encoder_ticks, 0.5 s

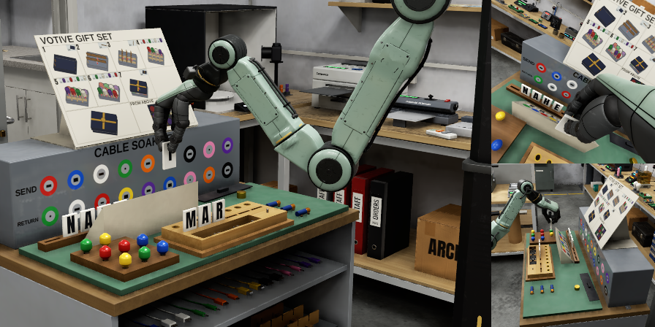R joints -15 19 122 -8 -102 24, 616 142 240, 6 17 -98, 98 -18 3, 1, tips 19 45 148, 31 65 150, 9 66 150, -14 52 68. Torso joints 727. Base. Camera -462 1568 627, 51 -83 -24, -85 -52 1
1879,2262,3437,1960,891,2324,1,19,45,148,31,65,150,9,66,150,-14,52,68,727,0,0,2048

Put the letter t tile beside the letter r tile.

2017,2133,3596,2045,862,2233,0,20,59,143,29,57,147,8,59,146,-14,52,68,727,0,0,2048
